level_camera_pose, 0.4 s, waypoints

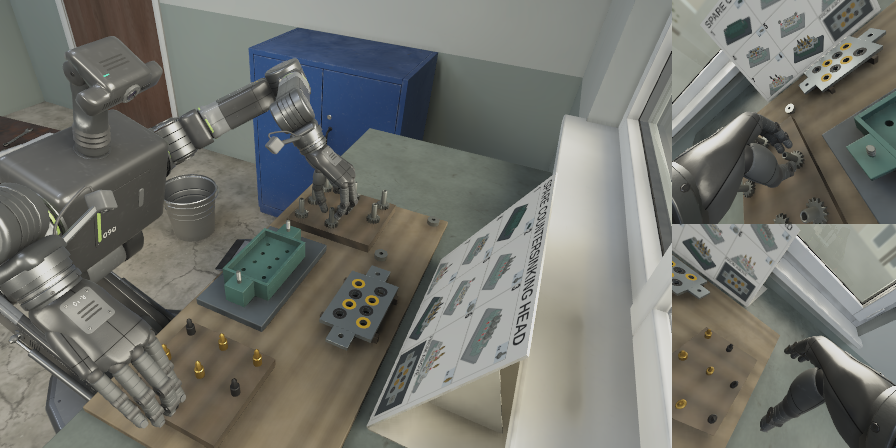R -212 469 315, 0 100 0, 90 0 -43, 96, tips 15 -12 123, 21 106 124, 4 106 125, -13 107 122, -28 104 102. L 19 558 799, 0 100 0, -90 0 43, 19, tips 15 -30 124, 24 -64 126, 6 -64 125, -10 -40 66, -21 -39 60. Base. Camera 633, 3 60 80, 100 -5 0
R447617329500600500590500457096t500500500i500500500m500500500r500500500l500500500 L505639450500600500410500543019t500500500i500500500m500500500r500500500l500500500 B500500500

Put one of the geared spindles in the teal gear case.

R447617329500600500591500458096 L505640450500600500409500542012t500495500i500506500m500505500l499500500
